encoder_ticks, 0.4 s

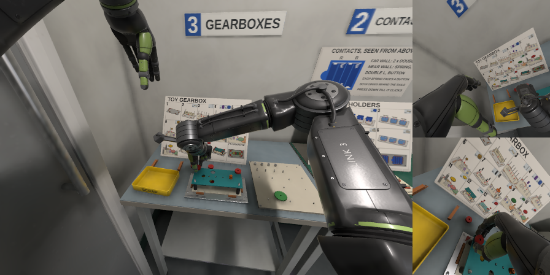R joints 122 33 -123 105 76 -80 107, 524 -197 61, -2 -2 -100, 80 -60 0, 17, tips 16 31 124, 24 62 125, 7 64 124, -10 40 58, -21 40 53. L joints 128 -8 -71 38 86 -95 30, 515 -79 388, 0 0 -100, -94 33 1, 96, tips 15 12 123, 21 -106 124, 4 -106 125, -13 -107 122, -28 -104 102. Torso joints 259. Base. Camera 104 -39 446, 79 -37 -50, -42 -91 0
3435,2421,651,3244,2913,1136,3260,17,16,31,124,24,62,125,7,64,124,-10,40,58,-21,40,53,3507,1960,1235,2482,3022,963,2392,96,15,12,123,21,-106,124,4,-106,125,-13,-107,122,-28,-104,102,259,0,0,2048

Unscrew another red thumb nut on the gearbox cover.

3431,2592,658,3286,2923,1438,2694,2,15,49,118,23,55,123,6,57,122,-10,42,56,-21,41,51,3509,1956,1235,2471,3022,963,2386,96,15,12,123,21,-106,124,4,-106,125,-13,-107,122,-28,-104,102,258,0,0,2048
